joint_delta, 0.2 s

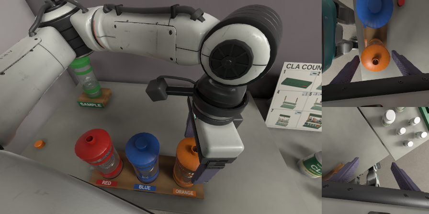R joints 114 66 -85 114 111 -110 82, 368 -309 276, 1 0 -100, -50 -86 -1, 100. L joints 98 14 -81 117 102 -96 -144, 297 3 191, 0 0 -100, 93 37 0, 100. Torso joints 392. Base. Head 21 48. Camera 144 28 509, 63 24 -74, 36 -93 0

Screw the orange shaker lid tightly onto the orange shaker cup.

R500500500499500500500500 L513503467507498533758500
